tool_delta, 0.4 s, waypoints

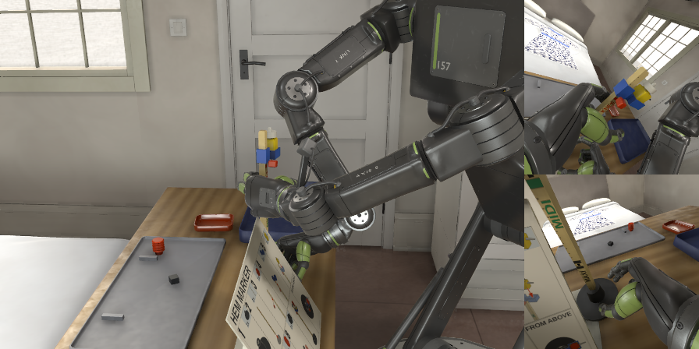R 14 661 1115, -46 68 -57, -77 1 64, 55, tips 15 12 124, 24 82 125, 6 82 125, -10 40 66, -21 39 59. L 9 438 1117, 19 23 95, 98 1 -20, 54, tips 15 -13 124, 24 -81 125, 7 -81 125, -10 -40 66, -21 -39 59. Base. Camera 712, -1 35 94, 100 3 0

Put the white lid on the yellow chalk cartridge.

R502501502500500500487t501511499i499494499m500495499r500500499l500501499 L501500502500500500499t500499500i499500500m500500500r500500501l500500499 B500500500
